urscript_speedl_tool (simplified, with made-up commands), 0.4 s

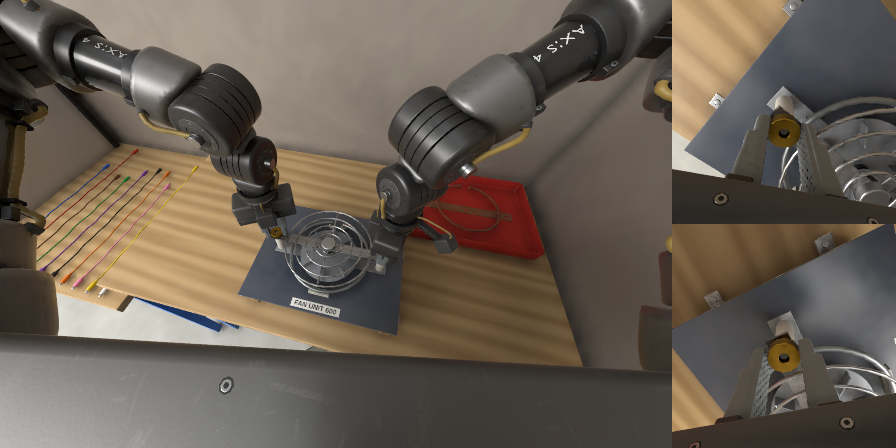R 105 432 224, 1 100 0, -43 0 -90, 27. L -138 432 282, 1 100 0, 97 -1 26, 26. Base. Head 3 55. Camera 584, 0 82 57, 100 0 0

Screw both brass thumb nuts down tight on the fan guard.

right: speedl(in_tool([0.002, -0.001, 0.000, 0.00, 0.00, 0.92]), a=5)
right: rq_move(217)
left: speedl(in_tool([0.000, 0.000, 0.000, 0.00, 0.00, 0.00]), a=5)
left: rq_move(216)
set_base([0.000, 0.000, 0.000])
set_head([0.00, 0.00])
